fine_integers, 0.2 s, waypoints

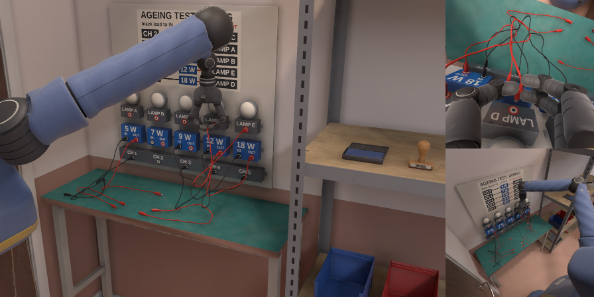R 858 -359 303, 4 1 -100, -21 98 0, 2, tips 0 -13 159, 15 11 159, -15 12 161. Base. Camera -707 -1167 817, 86 41 -32, 43 -90 0
85806,-35869,30312,-3256,30864,75,179,0,-1295,15886,1517,1111,15929,-1517,1157,16095,0,0,0

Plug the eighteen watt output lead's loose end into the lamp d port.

85910,-35856,30333,-3259,30825,84,0,0,-744,15601,1517,881,15850,-1517,481,15821,5,2,-1
